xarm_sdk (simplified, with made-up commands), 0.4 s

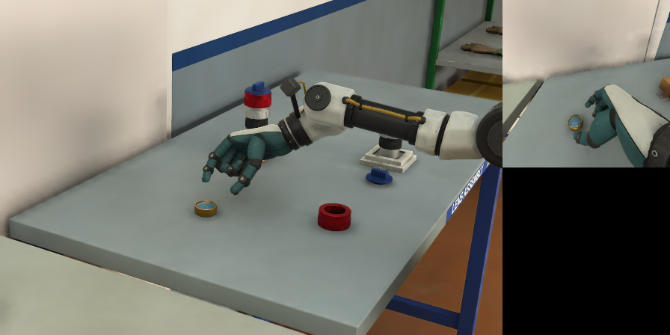R 705 -27 50, 18 72 -67, 97 -24 0, 35, tips 15 12 124, 15 81 125, 6 43 74, -10 40 66, -21 39 60. Base. Camera 53 1069 575, 44 -82 -36, -87 -49 4
arm.set_servo_cartesian([705.3, -26.8, 49.9, -180.0, -47.7, 76.2])
arm.set_gripper_position(312)
arm.move_thumb(14.6, 12.1, 124.3)
arm.move_index(15.2, 81.3, 125.5)
arm.move_middle(6.2, 43.5, 74.3)
arm.move_ring(-9.8, 40.2, 65.9)
arm.move_little(-21.5, 39.1, 59.7)
base.move(0.0, 0.0, 0.0)

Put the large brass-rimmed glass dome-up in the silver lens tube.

arm.set_servo_cartesian([707.0, -25.5, 48.2, -179.8, -47.8, 76.0])
arm.set_gripper_position(314)
arm.move_thumb(14.6, 12.0, 124.3)
arm.move_index(14.6, 81.6, 125.3)
arm.move_middle(6.2, 43.5, 74.4)
arm.move_little(-21.4, 39.1, 59.1)
